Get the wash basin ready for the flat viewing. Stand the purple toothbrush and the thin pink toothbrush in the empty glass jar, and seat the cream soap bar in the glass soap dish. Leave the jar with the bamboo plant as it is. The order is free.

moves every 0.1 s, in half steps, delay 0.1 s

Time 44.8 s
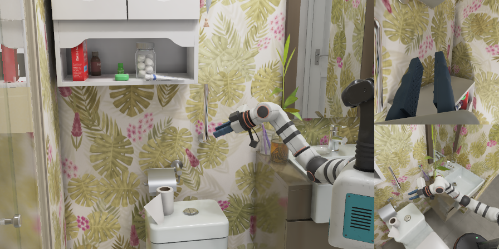C514 R527616679425551542473534410032e609632631

R579540453516486446540
R585548452514484447531
R587554454512482448522
R581556457511482449500
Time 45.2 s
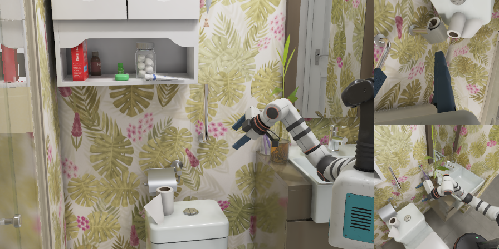C514 R544625670446572543498551414094e618632633

R573552462508482455500
R557544467503484463500
R545536474501488471500
R529524482502490480500
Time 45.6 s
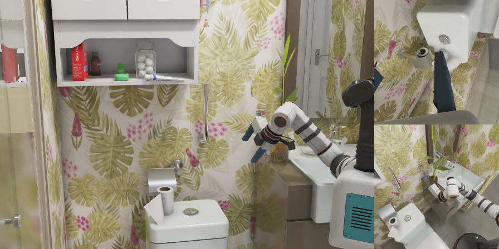C514 R559636664465583543522552418096e629631633

R516512488500494488500
R506506491499498494500
hold
R499500498
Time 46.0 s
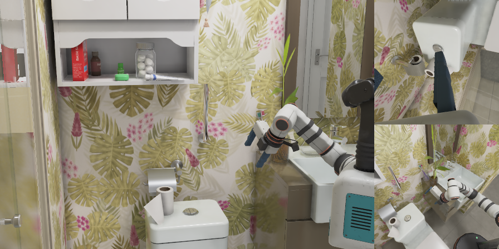C514 R562639662470585542529551419096e632630633

hold
hold
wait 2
R497500499
hold
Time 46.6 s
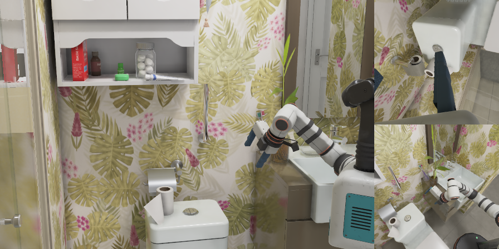C514 R562639662470585542529550419096e632630633

hold
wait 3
Re511488498
hold
Re518480498
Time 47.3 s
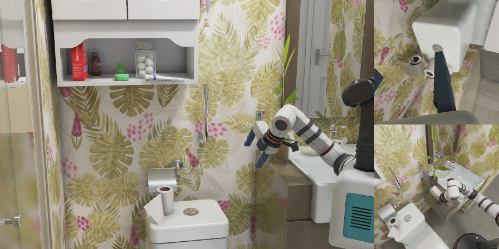C514 R562639663470585542529550419096e632630633

Re520474497
R501500497e521470496
Re521468496
R499500498e521464496
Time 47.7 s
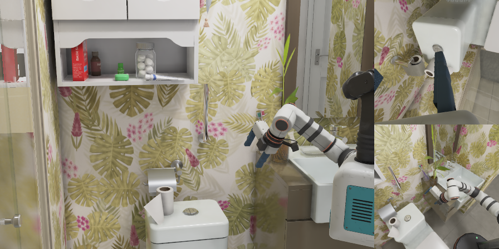C514 R562639662470585542529551419096e635625633

Re520462497
Re518460496
Re518458496
Re517458497
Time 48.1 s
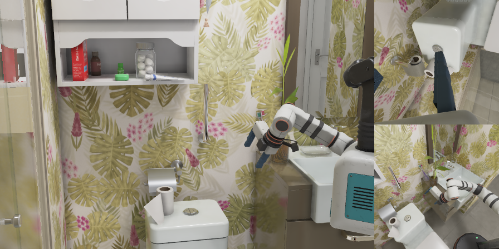C514 R562639662470585542529550419096e639617632

Re514460496
Re511462495
Re511464495
Re509466495
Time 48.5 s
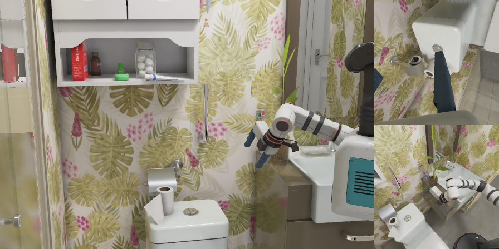C514 R562639662470585542529551419096e642608631

Re506468494
Re506470494
Re505474492
Re503476493
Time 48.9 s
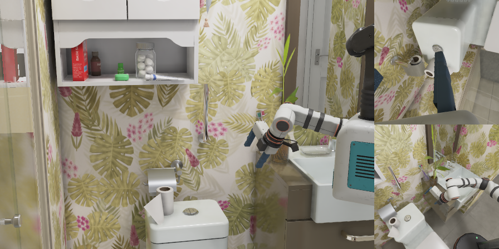C514 R562639662470585542529550419096e643602629

R499498498e503480493
Re503482493
Re501484494
Re501486494
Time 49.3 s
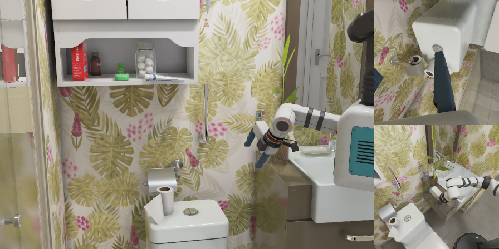C514 R562639662470585542529550419096e644597628

Re501488494
R501496497
Re502492499
R499496498
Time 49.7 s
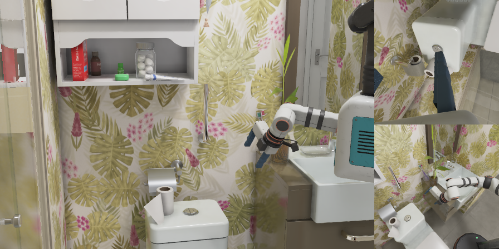C514 R562639662470585542529550419096e644595626

hold
hold
R514500496500500493500
R532500494500502486500
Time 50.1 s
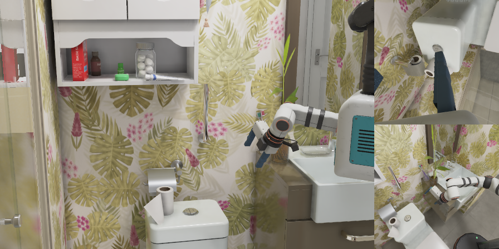C514 R562639662470585542529550419096e643595626

R550498493499506479500
R565496491499508472500
R579496491498510466500
R591496491496512460500
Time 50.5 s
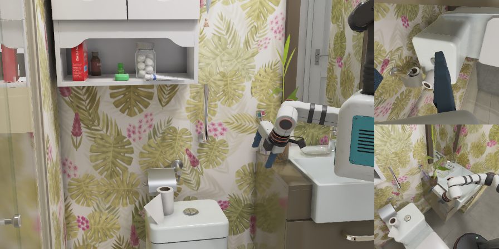C514 R572639661484589543533546417096e646589628

R595496491495512458500
R597498489495514458500
R597500489494516459500
R595504491492518460500
